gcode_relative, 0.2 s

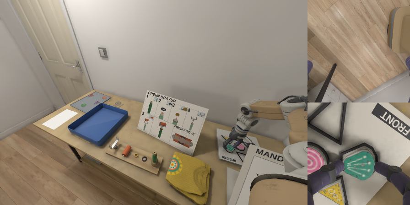R 229 -669 38, 0 0 -100, 34 94 0, 41, tips 0 -28 146, 0 29 146. L 135 615 340, 0 0 -100, 0 -100 0, 126, tips 0 75 146, 0 -74 147. Base. Head -30 35. Camera 93 -45 676, 71 -41 -58, -50 -87 0

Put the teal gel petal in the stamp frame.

T1 G91 G1 X0.5 Y0.9 Z-0.1 A0.1 B0.0 C0.5 S26.0
